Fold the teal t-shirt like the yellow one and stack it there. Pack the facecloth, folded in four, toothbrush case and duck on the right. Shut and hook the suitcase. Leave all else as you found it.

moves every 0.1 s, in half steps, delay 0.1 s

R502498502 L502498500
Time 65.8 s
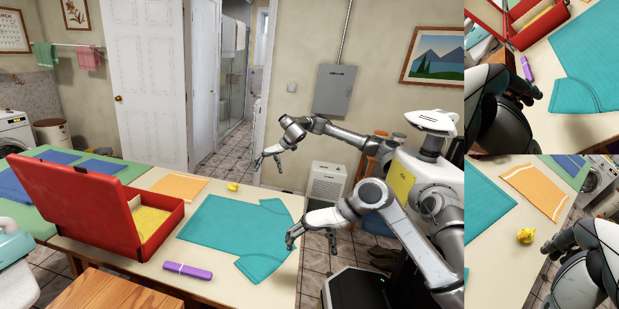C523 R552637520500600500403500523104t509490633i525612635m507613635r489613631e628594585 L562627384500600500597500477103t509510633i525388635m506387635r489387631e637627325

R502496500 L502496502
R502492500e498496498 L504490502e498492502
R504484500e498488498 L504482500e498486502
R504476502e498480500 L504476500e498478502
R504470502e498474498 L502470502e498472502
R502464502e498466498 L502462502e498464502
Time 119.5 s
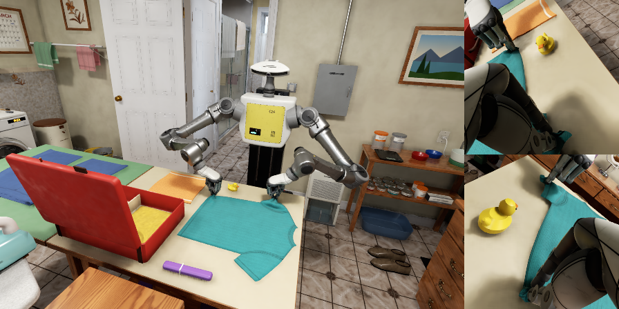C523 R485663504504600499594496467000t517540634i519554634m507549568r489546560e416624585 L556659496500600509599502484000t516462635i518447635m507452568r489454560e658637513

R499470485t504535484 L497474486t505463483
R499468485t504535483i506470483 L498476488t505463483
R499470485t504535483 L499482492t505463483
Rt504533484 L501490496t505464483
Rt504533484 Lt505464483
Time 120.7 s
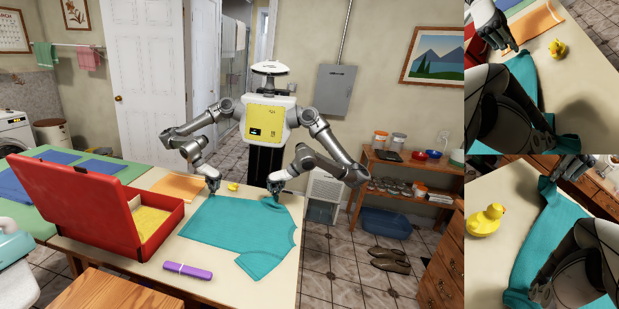C523 R484658501504600499594496466000t517542634i519551634m507549567r489547560e415622583 L556653493500600509599502484000t517461635i518447635m507452568r489454560e657634510

R501490504500520500500t494465500i497538503m500500509r500498508 L497490491t505464483
R501488504500522500500t494462501i498543503m500499507r500500507 L496490489502502499500t505464483
R504486505500524500500i499532500r500499506 L495488485502502499500t505464483
R504486505501528502500t498489499m500499505 L495486485502502499500t505464483
R504484505501532502500i500505499 L494486483502502499500t505464483
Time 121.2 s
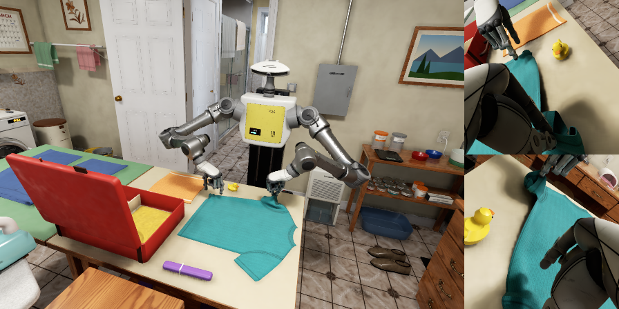C523 R485656502504600499587496450051t511505634i516597637m507547576r489545570e415623586 L555651489500599511598501483000t517461635i518447635m507452568r489454560e654632506

R504484505500532500500t500500499i500500499 L494484481504502499500t505464483
R502484506500534500500t500501500 L494484481504502499500t505464483
R502484506501536502500i500499500 L491482480504502499500t505464483
R504482507501536502500i500499500 L490480478502502499500t505464483
R504482507501536502500 L490478478502502499500t505463483
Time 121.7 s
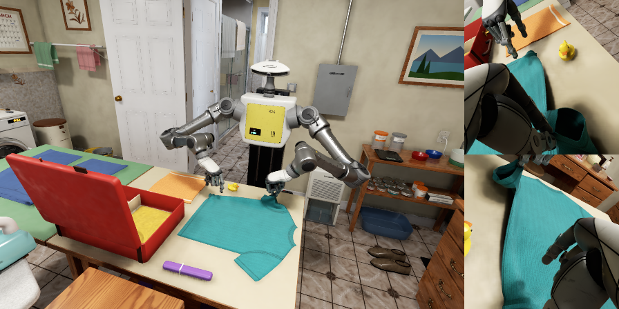C523 R486651503502600499565498424052t511504634i516598636m507547580r489544571e416626588 L553648485502599515598501480000t517462635i518447635m507452568r489454560e651629502

R502482506500536500500 L490474476502502499500t505463483
R502482506500536500500t500501500i500499500 L487472475502504499500t505463482
R502484506501534502500 L485468474502502499500t505463482
R502486506501532502500 L485466474502502499500t505462482i507534479
R501486504501532502500 L486466473500502500500t505462482
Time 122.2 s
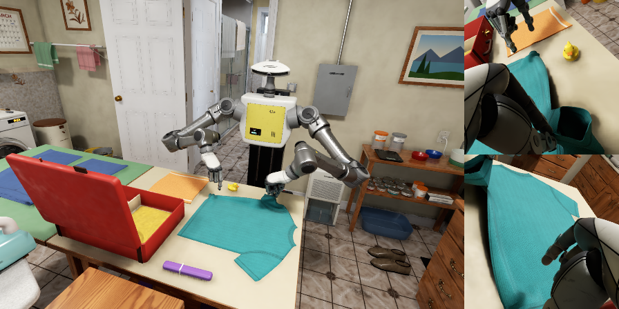C523 R486647504501600499541499409050t511505634i516597636m507547580r489544571e419630587 L552647481504598518598500478000t516463635i519448635m507452568r489454560e647627498

R502486506501530502500 L486466473500502500500t505462482
R502486506501526502500 L488466477t505462482
R500488506501524502500 L488466479500502500500t505462482
R502490506502522499500 L493480486t504465483
R503492503502518499500 L497494491502502499500t504464483i506530481
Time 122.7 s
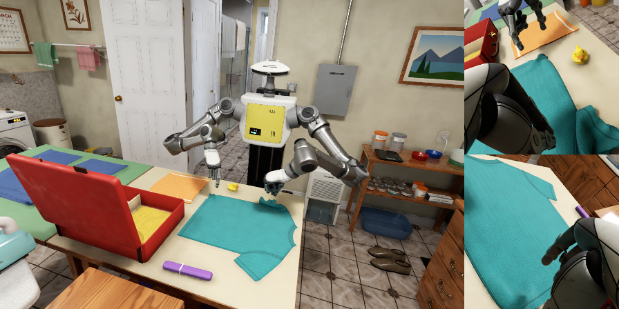C523 R486644505501600500515499401050t511505634i516596636m507547580r489544571e422633582 L549641475505598520597500476000t517460635i519451633m507452568r489454560e642622494

R503492501501512502500 L499496496t504464483
L500496500t502479492i502514493m500500501r500500501
Lt502480493i502513494m500500502r500501502
Lt503477491i503516492m500500503r500501502
Lt505476490i503519490m500499499r500499499
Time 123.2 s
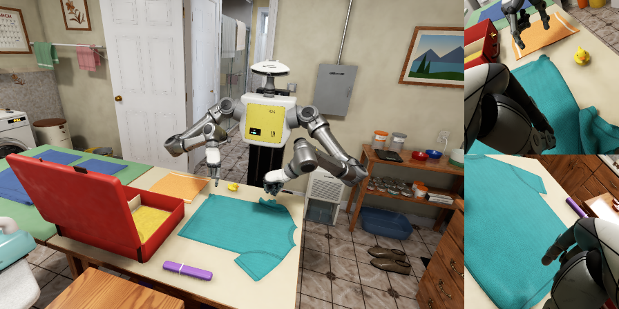C523 R486643505500600500510500401050t511505634i516596636m507547580r489544571e423633580 L549641474505598520597500476000t517460634i519450634m507452570r489455562e642622494

Lt503484494i502511495m500499497r500499497
Lt502489496i502506497
Ri500501500 Lt501498498i499498500m500499497r500499498
Rt499497501i502505501m499501512r500498506 Lt500499499i495497500m500501501r500500501
Rt498491500i505510500m498512534r500500526 Li498499500m500502504r500501503
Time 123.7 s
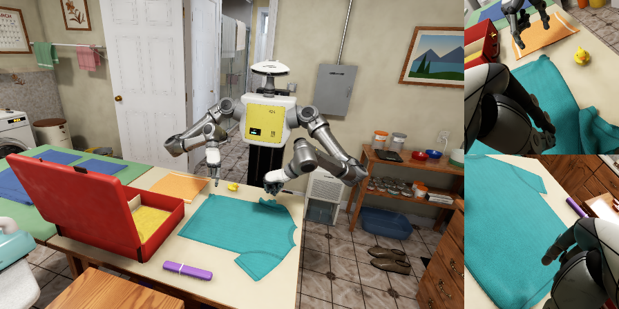C523 R486643505500600500510500401051t511505634i516597636m507547581r489544571e423633580 L549641474505598520597500476000t517460634i520447634m507450566r489453559e642622494

Rt498487499i506510500m499543550r498528554 Lm500502505r500502505
Rt498488499i506510499m500557542r498559553 Lm500501504
Rt499493499i504506499m501547519r500568531 Lm500500503r500501503
Ri502503499m501528503r502538508
Rm501513499r502517498 Lt501497499
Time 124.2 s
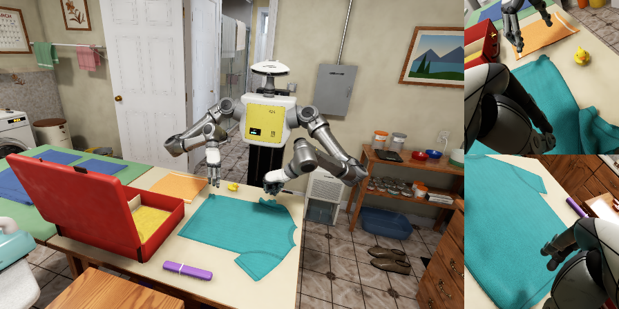C523 R486643505500600500510500401101t509490633i524611635m506603636r488603633e423633580 L549641474505598520597500476000t517460634i519446635m507453572r489455564e642622494

Rr500507499 Lm500500501
R501494502r500506499 L501494502t503485495i502513495r500500501
R501482502e503486501 L501482502t500503501i499496501m500501507r500501507e496486499
R501464502e503468501 L501464502t500500501i498496501e496468499
R501450504e500454500 L501448504e496454499
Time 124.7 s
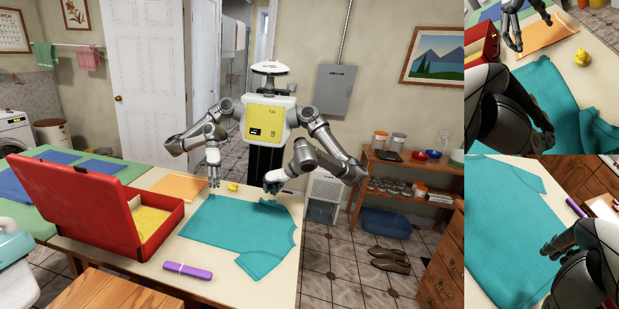C523 R486640504500600500510500401104t509490633i524610636m507612635r489613631e423630580 L549637474505598520597500476000t517460634i520444635m507454578r489456570e642619494

R501442504e499450496 L501442504t500498500i499499500e496450495
R501446502e499450496 L501446502t501497500e497450497
R501450502e499454498 L500452500t501497500i500501500e497452497
R501460502e501458502 L501460502t501497500e496458501
R501474502e502470506 L501472502t500497499i500504499e497470503
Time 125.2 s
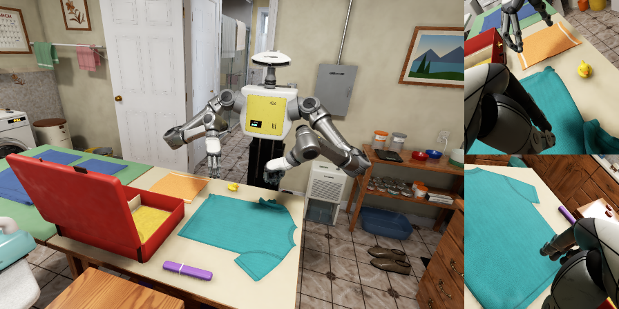C523 R486627505500600500510500401104t509490633i524610636m507612635r489613631e423618580 L549624474505598520597500476000t517457634i518443636m507453580r489456572e642607493

Lt502483493i503518492m500500498r500500497
L501498502t503471486i505530484m500500496
L501500502t504479491i503522490r500500497
Lt503488496i500512495m500500497r500500497
Lt501498499i500503499m500500497r500500497
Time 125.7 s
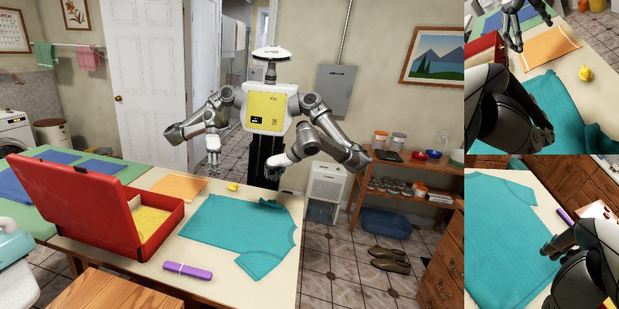C523 R486626505500600500510500401104t509490633i524610636m507613635r489613631e423616581 L549623474505598520597500476000t518455634i519445635m507453576r489456568e642605494

Lt500500499i500499500
Lt498512502i499486503m500501511r500502504
Lt495531503i501469504m499492536r500502527
Lt493543502i504450500m499463557r499478556
Lt493543497i506461497m500438547r498440559
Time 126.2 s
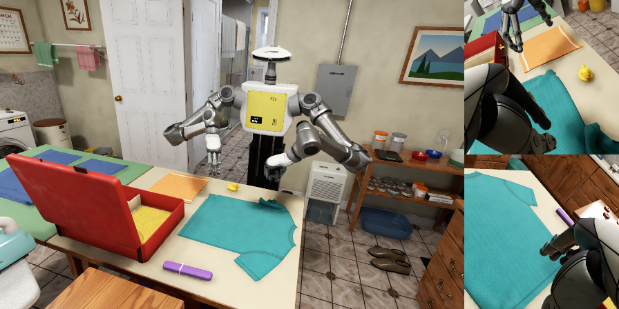C523 R486626505500600500510500401104t509490633i524610636m507613635r489613631e423616581 L549623474505598520597500476037t513483637i520413640m506446611r489458595e642605494

Li503478496m501448524r499435537
Lt498514497i502489497r501455510
Lm500487500r501483499
Lm500492500r501490498
Rt500502500m500499500 Lt500499500i501501500m500499500r500497499
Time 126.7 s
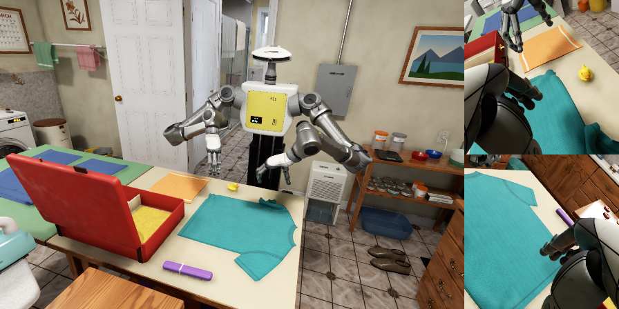C523 R486626505500600500510500401104t509490633i524610636m507613635r489613631e423616581 L549623474505598520597500476103t509511633i524387635m506391636r488392632e642605494

Rt501506501i500499500m500496500r500496500 L502498506500496500500t501496501i500505501m500507500r500503499
R503502501t501509501i500496500m500492500r500493500 L502498512498490501500t501492501i500508501m500511500r500509500
R503504501500502500500t502510500i500493499m500490500r500490500 L504500518496486499500t502490501i500510500m500512500r500510500
R503506503t502510500i501496498m500489500r500490500 L505500521496484499500t502489501i500511500m500511500r500510500
R503506501498504501500t502510500i501497498m500489500r500489500 L505502521496480499500t502490500i500510500m500511500r500511500
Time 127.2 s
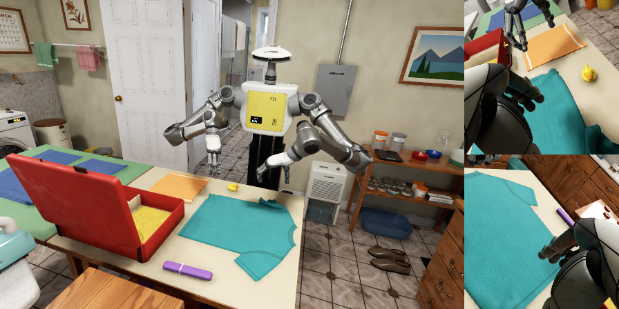C523 R487627505500600500509500400082t511502634i524601636m507602635r489603631e423617581 L550623476504598518599499484082t510500634i525400635m506403635r489400631e645606496

R503506501t502510500i501496499m500489500r500489500 L505504521496478499500t502490500i500510500m500511500r500511500
R503508501497504499500t501505500i500493500m500495500r500490500 L506508523495476498500t502490500i500511500m500511500r500511500
R503510501t501504500i500490500m500495500r500495500 L507508525495474498500t502490500i500511500m500511500r500511500
R503510501498504501500t500503500i500498500m500499500r500497500 L507510527493474498500t502490500i500511500m500505500r500510500
R505510502498504501500t501515499i499494500m500494500 L505514528494472500500t502490500i500505500m500505500r500505500
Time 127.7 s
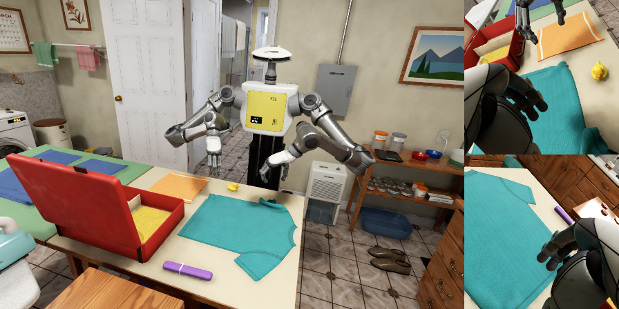C523 R487629504500600499507499400064t512511634i525592635m507591635r489590631e425619582 L551625481502599515600497504053t513486634i525415636m506419636r489416631e651610501

R505510502498504501500t500501500i500498500m500498500 L505518526494470500500t501496500i500505500r500504500
R504510501500504500500t500503500i500496500m500498500 L505520526493470498500t500497500i500503500
R503510501498504501500t499494500 L505520526493470498500t500501500i500502500
R504512501498504501500 L505524526493468498500t500494499i500504499m500502499
R504512501498504501500 L505526526493468498500t500499500i500501500m500500499
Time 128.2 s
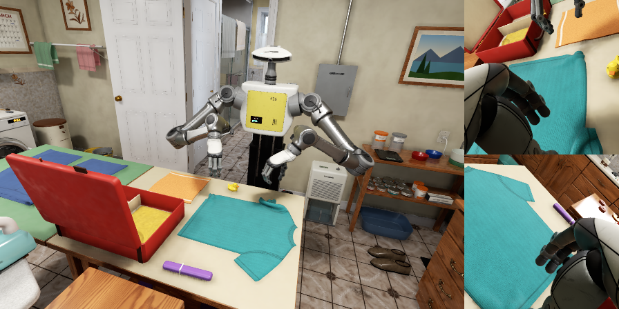C523 R488632504500600498503498400057t513516634i525589635m507588635r489589631e427622583 L552630487499600510595498531041t514479634i525421636m506422636r489422631e654617508

R504512501499504498500 L505526526491468499500t500498500i500502500m500501500
R503512501497504499500 L503528522490468497500i500499500m500499500
R503512501498504501500 L501528521492470496500e465570546
R503512501498504501500 L501528521493470498500m500499500e426610580
R503510501500504500500 L503530520493470498500e412618600
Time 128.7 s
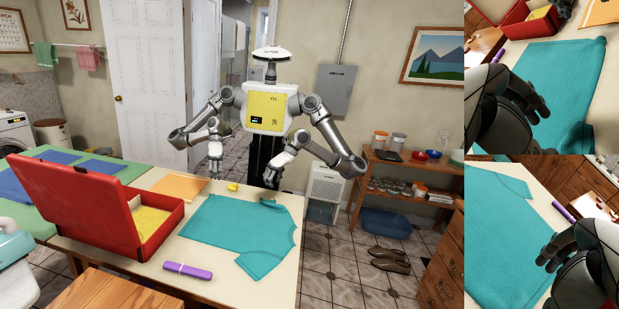C523 R489636504500600496499496400058t513514634i525589635m507588635r489589631e429625584 L553637492499600503583499556038t514477634i525422635m506422635r489422631e647634521

R503510501498504501500 L503532520493472498500e434584586
R504508501498504501500 L501532516496472499500e466548562
R504510501498504501500 L503534514496474499500
R504508501500504500500 L502538512496476501500
R504508501499504498500 L501540510496478501500
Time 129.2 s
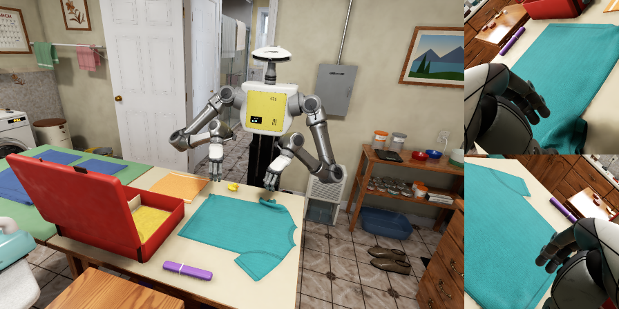C523 R489639504500600495496495400058t513514634i525589635m507588635r489589631e430627584 L553646496498600499566502575039t514477634i525422635m506422635r489422631e638648538

R503506501 L501536510496480501500
R503506501498502501500 L501532508496482501500
R503506501 L501530508498484501500
R503504501498502501500 L502522506498488501500
hold
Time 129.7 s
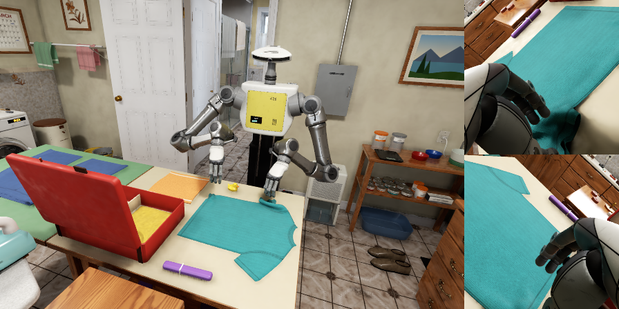C523 R490641504500600495494495400058t513514634i525589635m507588635r489589631e431628585 L553655497498600496553505585039t514477634i525422635m506422635r489422631e637652548

hold
L501500502
L501504502
L499510503
L497516503
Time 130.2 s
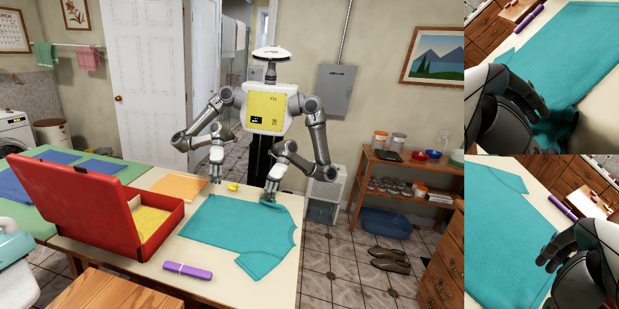C523 R490641503500600494493494400058t513514634i525589635m507588635r489589631e432628585 L553656497497600495551505586039t514477634i525422635m506422635r489422631e637652549

L497518503
L497520503
L497522503
L497522503
L497520503
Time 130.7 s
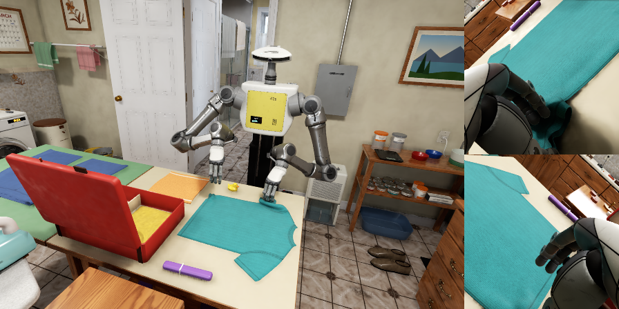C523 R490641504500600494493494400058t513514634i525589635m507588635r489589631e432628585 L552661498498600495551505586039t514477634i525422635m506422635r489422631e638653552

L497516503
L499512503
L499508503
L501502502
hold
